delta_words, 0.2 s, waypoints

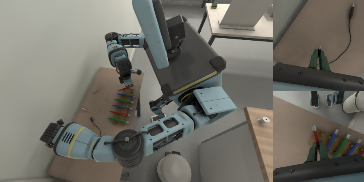R -87 690 485, 1 100 0, 39 0 -92, 9. L -345 691 123, 0 100 1, 95 0 32, 8. Base. Camera 750, -3 84 55, 100 4 0

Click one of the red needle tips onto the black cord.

R right 0 ccw 19 close 8 L down 1 cw 21 close 7 B500500500
